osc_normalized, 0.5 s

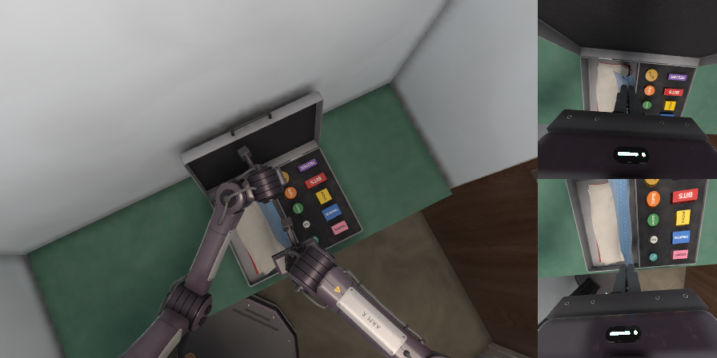R 484 10 1008, 11 14 -98, 76 -65 0, 2. L 607 156 1007, 11 13 -99, 76 -64 0, 2. Base. Camera 450 61 2110, 16 7 -98, 40 -91 0

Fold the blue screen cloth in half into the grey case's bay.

[0.000, 0.000, 0.000, 0.000, 0.000, 0.000, 0.97, -0.004, -0.001, -0.001, 0.000, 0.000, 0.000, 0.95, 0.000, 0.000, 0.000]
